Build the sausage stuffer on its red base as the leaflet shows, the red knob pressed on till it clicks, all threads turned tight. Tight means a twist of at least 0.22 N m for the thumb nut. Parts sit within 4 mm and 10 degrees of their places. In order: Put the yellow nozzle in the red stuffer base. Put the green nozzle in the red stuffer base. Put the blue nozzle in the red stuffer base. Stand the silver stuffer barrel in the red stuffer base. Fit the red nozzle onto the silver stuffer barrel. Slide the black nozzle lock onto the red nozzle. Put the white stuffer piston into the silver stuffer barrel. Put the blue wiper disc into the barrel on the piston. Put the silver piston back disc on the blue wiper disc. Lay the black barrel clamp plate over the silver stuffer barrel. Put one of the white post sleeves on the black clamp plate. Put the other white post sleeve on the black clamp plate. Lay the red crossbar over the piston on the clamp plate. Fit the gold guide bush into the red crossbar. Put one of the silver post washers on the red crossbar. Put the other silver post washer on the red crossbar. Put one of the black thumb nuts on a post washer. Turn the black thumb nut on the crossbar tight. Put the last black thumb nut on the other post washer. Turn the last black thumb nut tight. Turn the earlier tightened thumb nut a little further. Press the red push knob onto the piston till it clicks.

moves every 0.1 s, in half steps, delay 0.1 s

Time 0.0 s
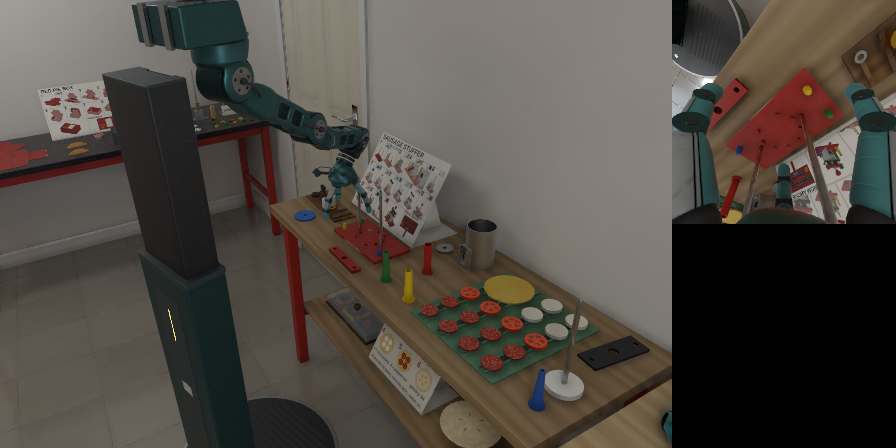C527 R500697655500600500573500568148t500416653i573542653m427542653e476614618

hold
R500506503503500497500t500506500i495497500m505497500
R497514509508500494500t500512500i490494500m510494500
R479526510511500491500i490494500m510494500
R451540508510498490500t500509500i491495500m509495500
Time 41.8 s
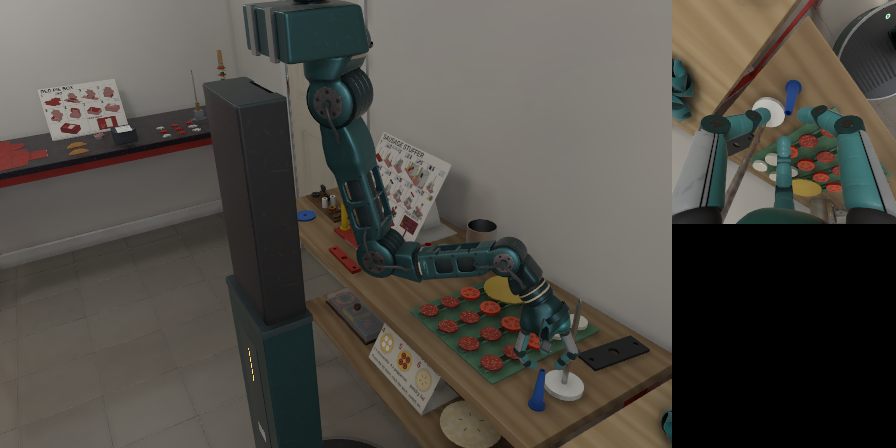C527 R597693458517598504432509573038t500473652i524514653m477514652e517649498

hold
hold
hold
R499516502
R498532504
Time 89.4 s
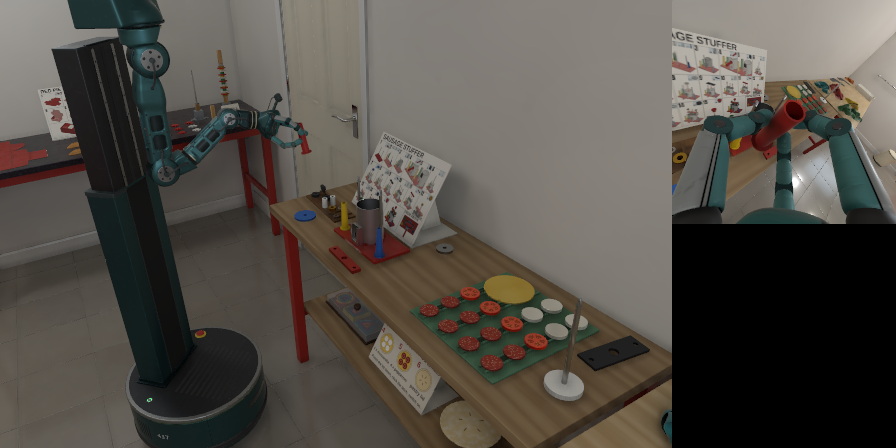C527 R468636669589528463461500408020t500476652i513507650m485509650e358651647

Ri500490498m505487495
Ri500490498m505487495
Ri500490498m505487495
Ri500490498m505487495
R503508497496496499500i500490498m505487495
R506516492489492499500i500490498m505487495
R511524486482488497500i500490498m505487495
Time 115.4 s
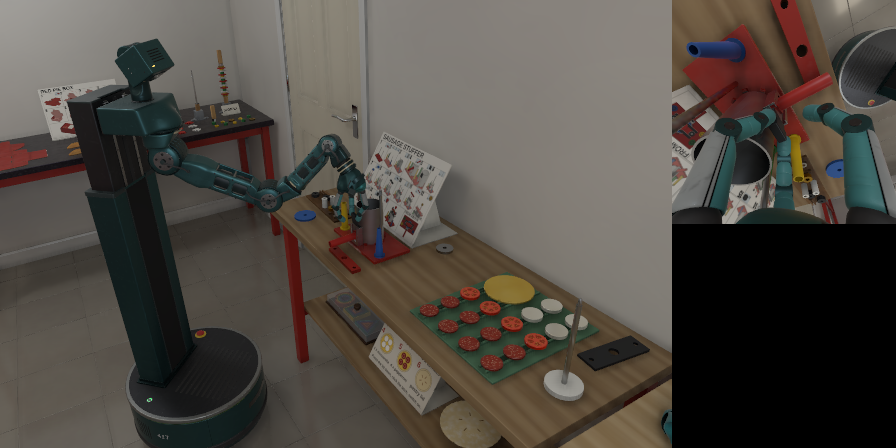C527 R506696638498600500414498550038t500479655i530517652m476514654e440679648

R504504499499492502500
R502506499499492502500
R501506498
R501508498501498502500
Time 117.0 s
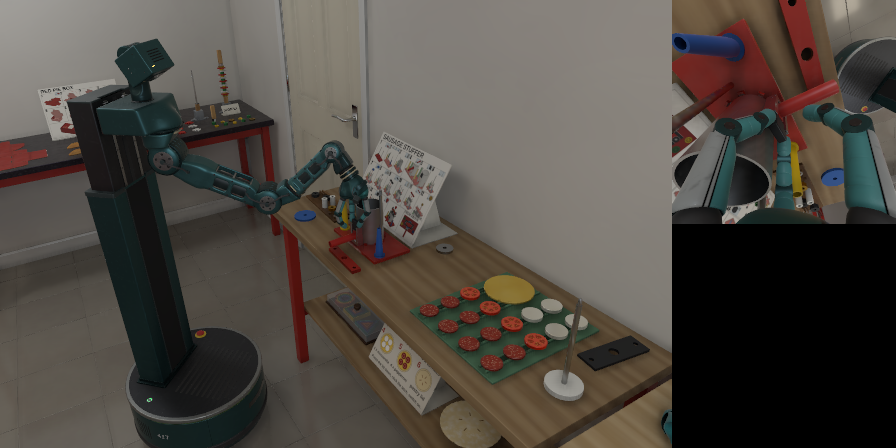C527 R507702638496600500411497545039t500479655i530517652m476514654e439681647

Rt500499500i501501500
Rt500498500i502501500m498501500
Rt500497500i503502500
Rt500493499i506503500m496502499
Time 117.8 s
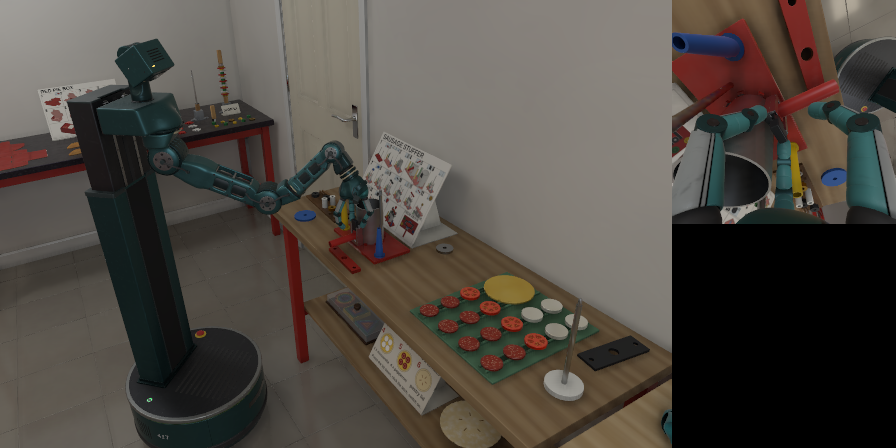C527 R507702638496600500411497545052t500468652i535520652m473516653e439681647

Ri496498500
Rt500502500i496498500
Ri496498500
Ri496498500
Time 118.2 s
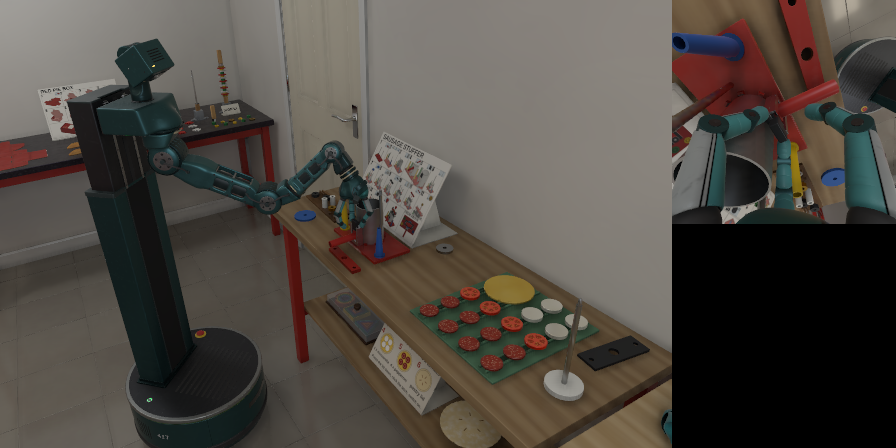C527 R507702638496600500411497545047t500470653i531518652m474515653e439681647

Ri496498500
Ri496498500m501500500
Ri497498500
hold
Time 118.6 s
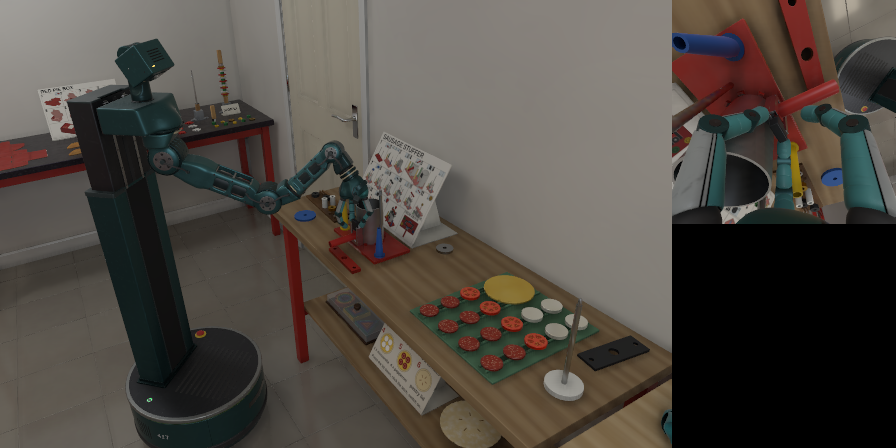C527 R507702638496600500411497545043t500471652i526515652m474515653e439681647

hold
R500498500
R500484500
R498466501
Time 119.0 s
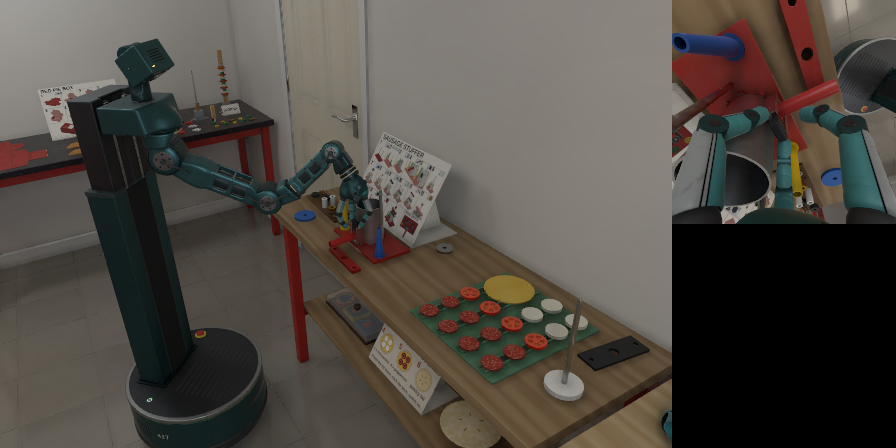C527 R507700638496600500411497545042t500471652i525515652m475515653e439680647

R500452500
R500442500
R499430502
R498418507500498500500
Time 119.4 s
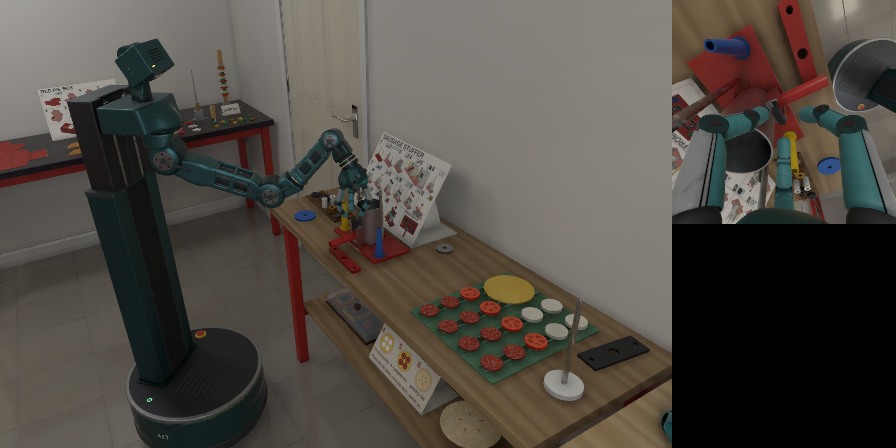C527 R507685638496600500411497545042t500471652i525515652m475515653e443672648

R497412520499494498500
R495410535499490498500
R495418554500486500500
R495430568500484500500
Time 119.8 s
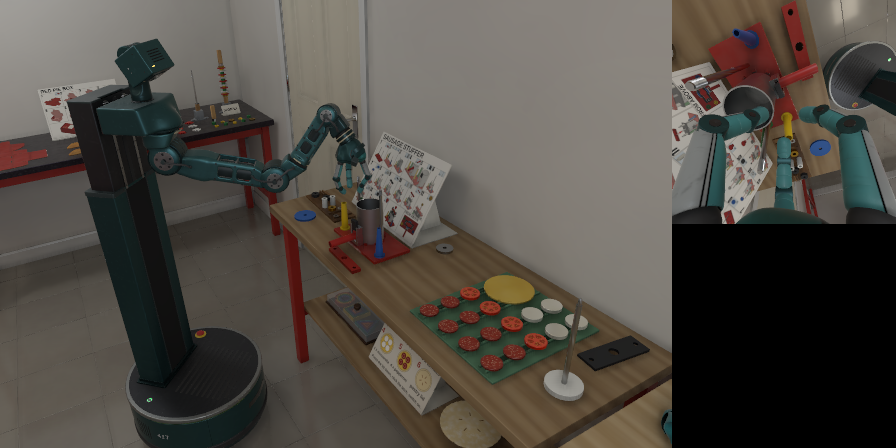C527 R506667647497600499407498537042t500471652i525515652m475515653e447660652

R496442580499484498500
R502452585499484498500
R507456575499486498500
R508458558499490498500
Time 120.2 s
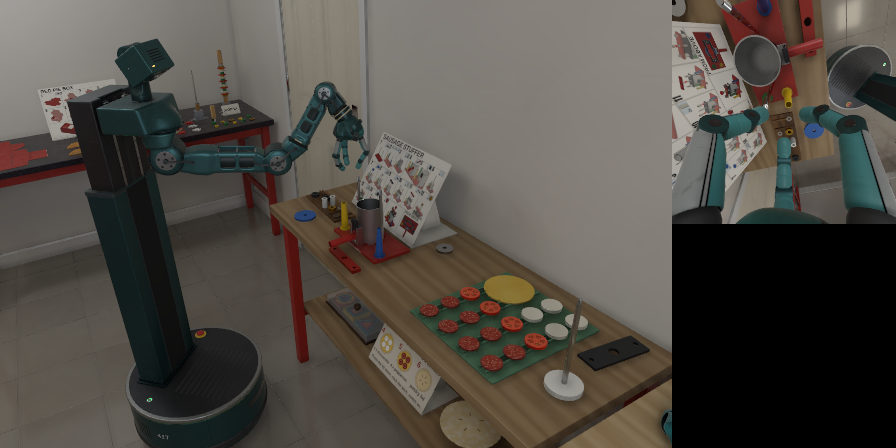C527 R507657663499600498404499528042t500471652i525515652m475515653e448649662

R507464538
R505474524502496499500
R501486512
hold
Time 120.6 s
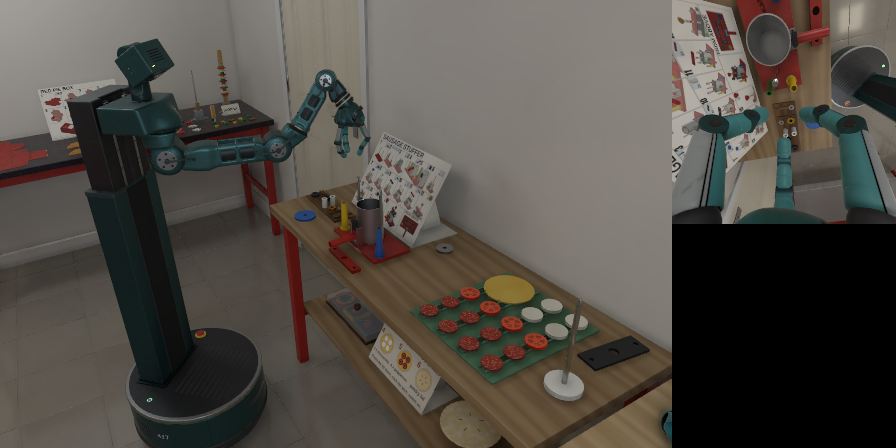C527 R508651669499600498403500524042t500471652i525515652m475515653e448643666

hold
hold
B500500497
B500500487
B500500473
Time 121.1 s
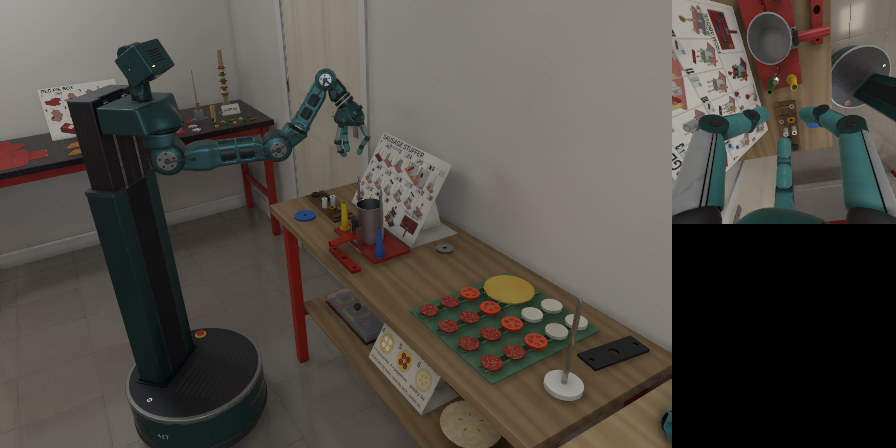C527 R508651668499600499403500525042t500471652i525515652m475515653e448643664

R501500496 B500500460
R500500494 B500500449
R500500496500502500500 B500500440
B500500433
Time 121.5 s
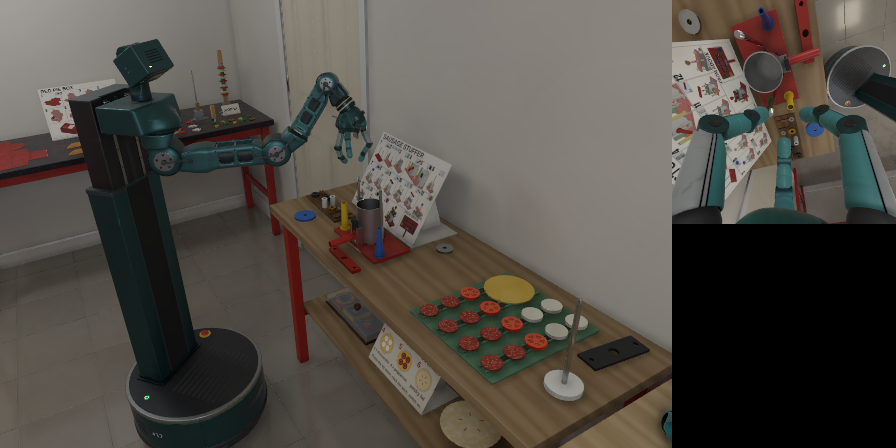C527 R508651646499600499407500538042t500471652i525515652m475515653e448643649

R499498498 B500500428
B500500427
B500500428
B500500432
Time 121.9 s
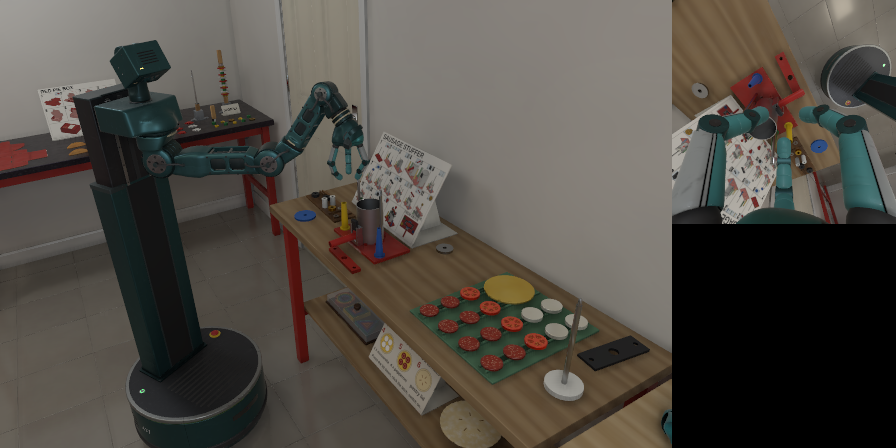C527 R501651606499600499420500560042t500471652i525515652m475515653e444643626

B500500438
B500500446
R500500503 B500500457
B500500470
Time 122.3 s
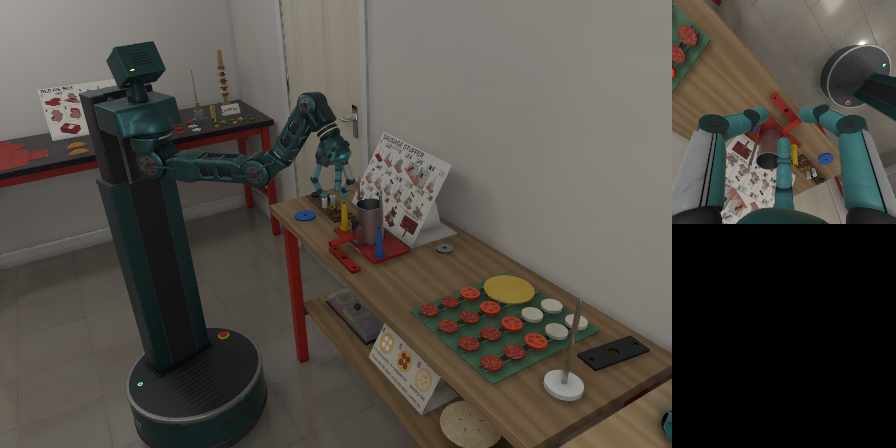C527 R491651582499600499430500572042t500471652i525515652m475515653e438643609

B500500484
R503500505 B501500495
B505500501
B512500501
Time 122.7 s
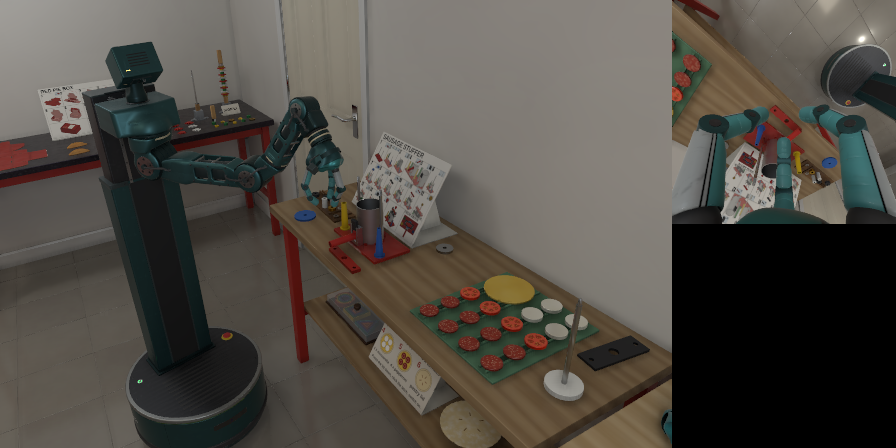C527 R488651576499600499433500574042t500471652i525515652m475515653e437643607

R501502496500498500500 B519500501
B526500501
B532500500
B538500500
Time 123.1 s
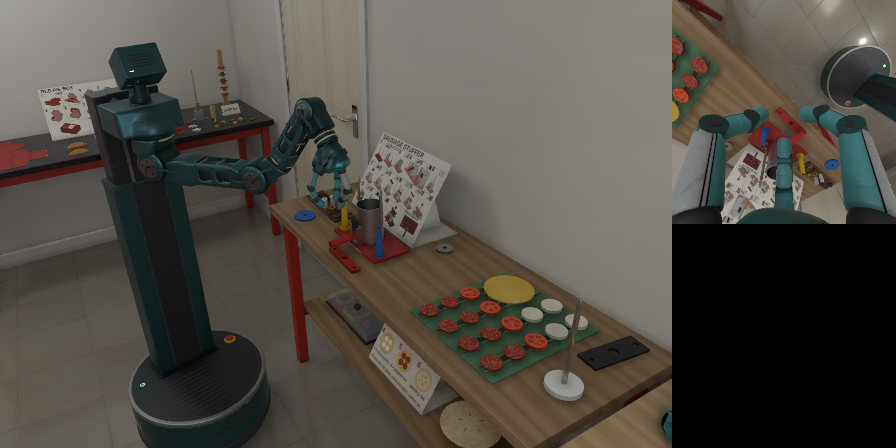C527 R495651568499600499432500574042t500471652i525515652m475515653e444643598

B543500500
B549500500
B554500500
B558500500
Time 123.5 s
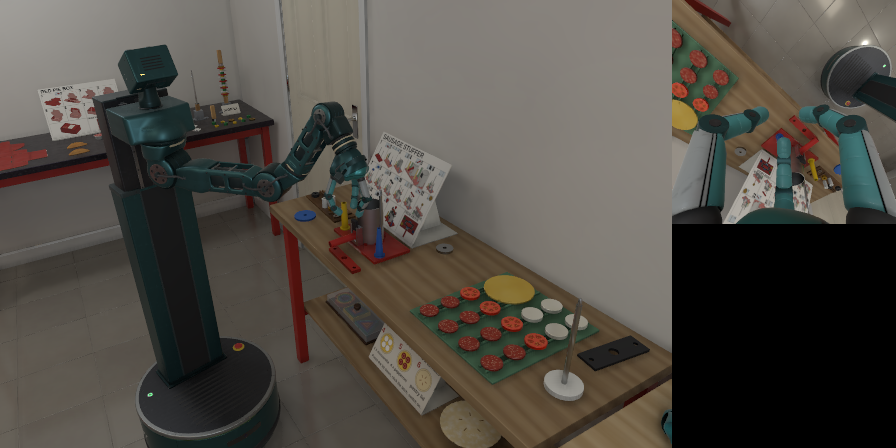C527 R507651554499600499432500574042t500471652i525515652m475515653e457643582

B561500500
B564500501
B567500501
B569500500
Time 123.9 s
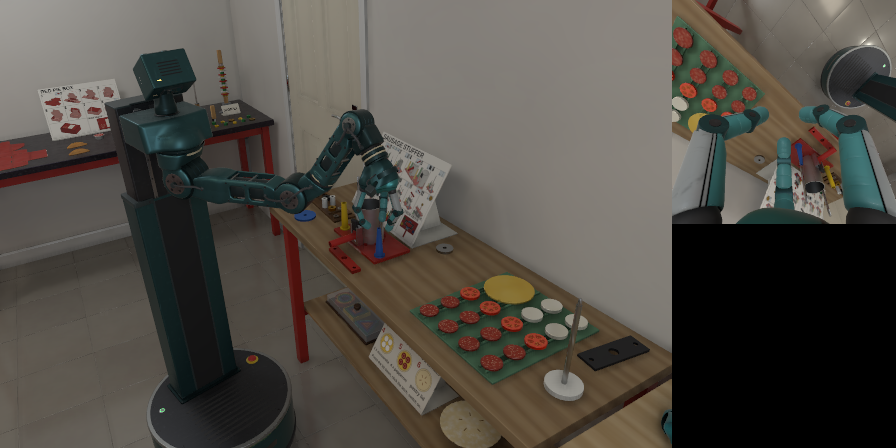C527 R527651530499600499432500574042t500471652i525515652m475515653e475643560

B571500500
B572500500
B572500500
B571500500
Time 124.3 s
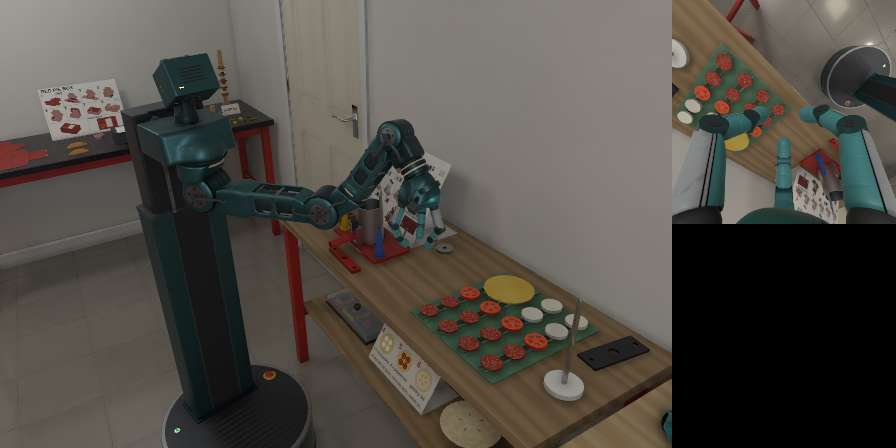C527 R545651509499600499432500574042t500471652i525515652m475515653e496643536

B570500500
B568500500
B566500501
B563500501
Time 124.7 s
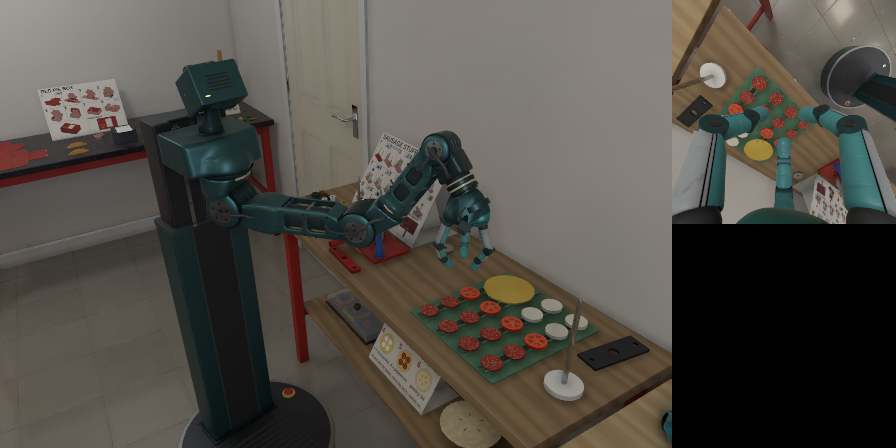C527 R565651485499600499432500574042t500471652i525515652m475515653e515643513

B559500500
B555500500
R499498502 B550500500
B545500500
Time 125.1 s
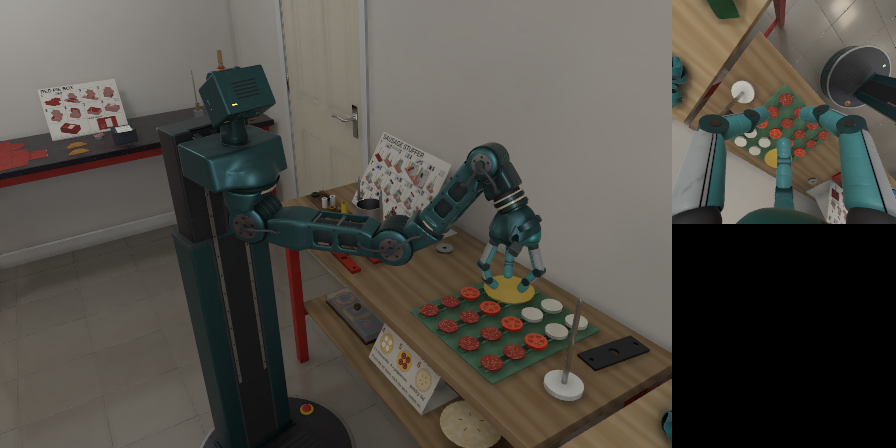C527 R581651465499600499432500574042t500471652i525515652m475515653e531643494

B540500500
B534500500
B527500500
B521500500
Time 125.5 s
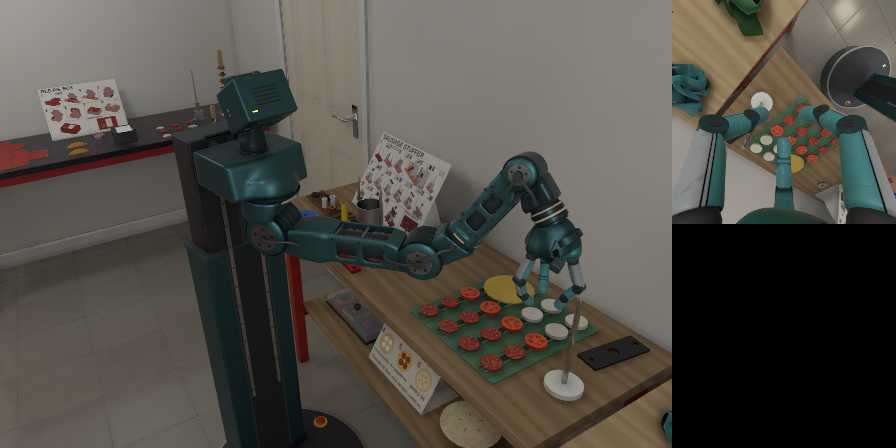C527 R593652451498600499432500574042t500471652i525515652m475515653e541643482

B515500500
B508500500
B502500504
B500500515
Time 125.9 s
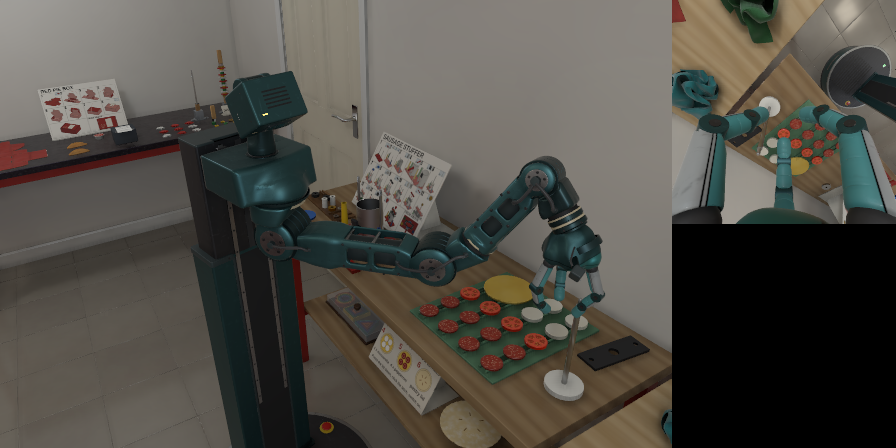C527 R596651449499600499432500573042t500471652i525515652m475515653e544643479

B500500525
R502500504 B500500525
B500500514
R500500497
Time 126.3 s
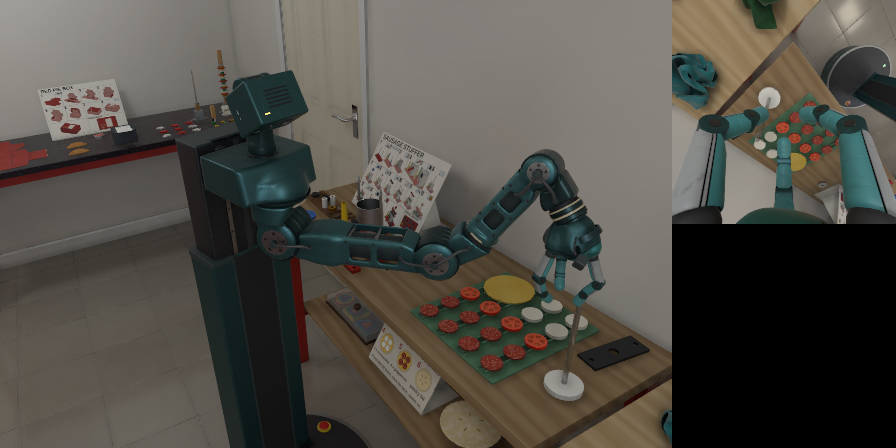C527 R600651458499600499428500569042t500471652i525515652m475515653e546643485

hold
hold
hold
hold
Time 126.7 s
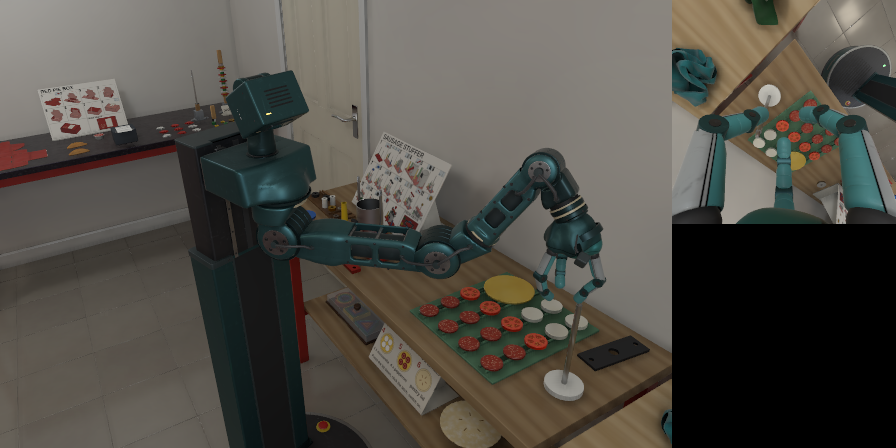C527 R600651458499600499428500569042t500471652i525515652m475515653e546643485

R513504510t500503500i498499500m503498500
R527506521500498500500t500503499i497498499m504498499
R544506535501494499500t500506498i492495497m508495497
R557506545501492499500t500501500i499499500m502499500
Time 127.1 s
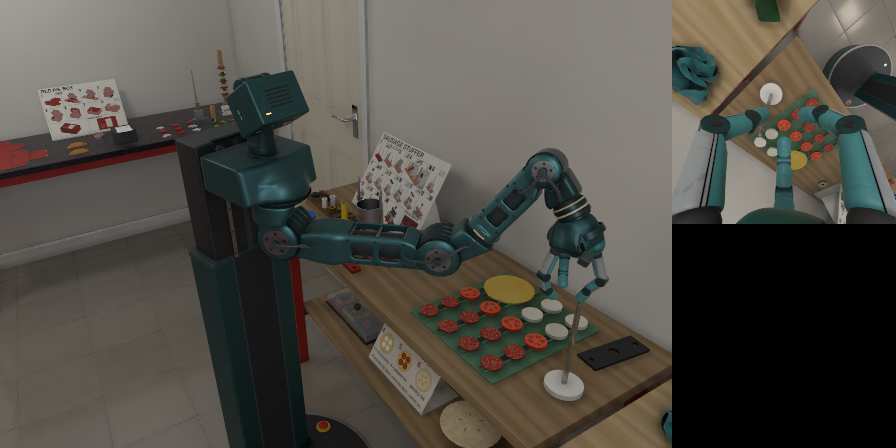C527 R606652462499600499426500568034t500474652i522513651m478512652e547640488

R556512543501492499500t500504499i496497498m505497498
R547520535500494497500t500498502i503501502m497502502
R530524521500496497500t500499501
R514522508
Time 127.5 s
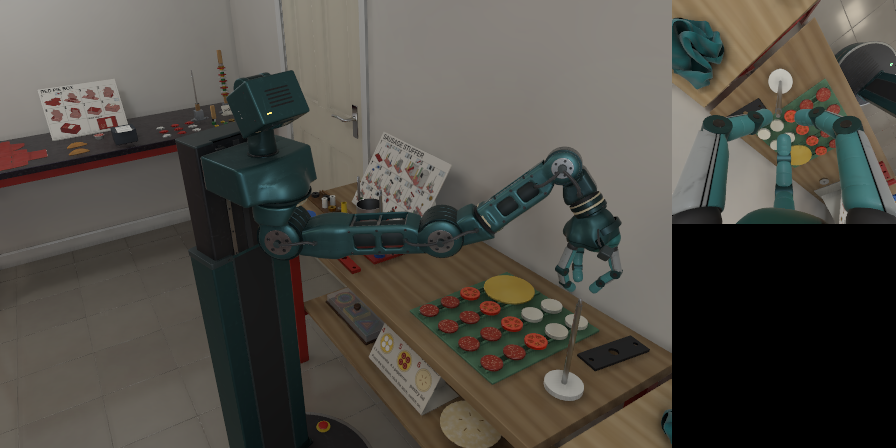C527 R616656470499600500423500564033t500474652i522512652m479512652e548634493

R506518503m498501500
R500510500
R500504500500498500500
hold
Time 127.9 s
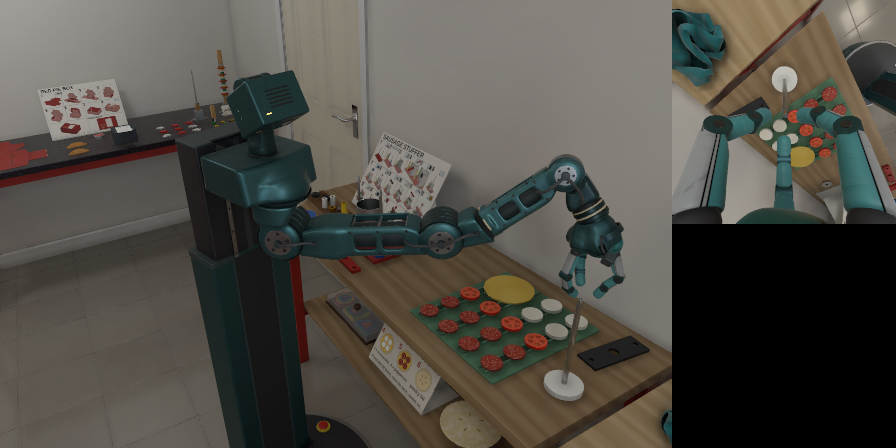C527 R617659470500600500423500564035t500474653i523513653m477513652e549637493

hold
hold
hold
R497516500
R497530500
